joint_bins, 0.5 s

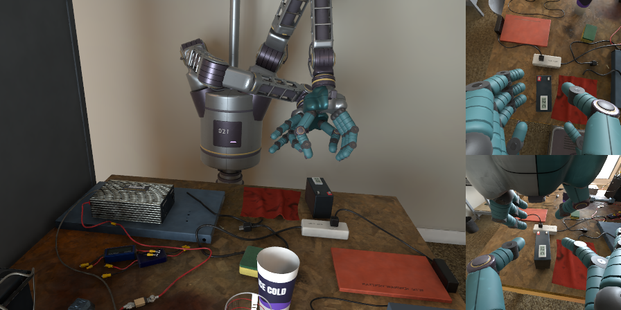R joints -16 97 56 106 24 -108 25, 589 406 214, 91 12 -39, 13 -99 0, 92, tips 0 -62 232, 37 164 207, 0 59 234, -37 164 207. L joints -4 22 -28 122 156 0 -83, 694 427 235, 52 7 -85, 14 -99 0, 91, tips 0 61 232, 37 -59 234, 0 -59 234, -37 -59 234. Torso joints 107. Camera 1877 240 666, -92 -11 -37, -13 99 2

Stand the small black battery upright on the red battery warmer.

128 128 128 128 128 128 128 116 128 128 128 128 128 128 128 128 128 128 128 128 128 128 128 128 129 128 127 116 128 128 128 128 128 128 128 128 128 128 128 128 92
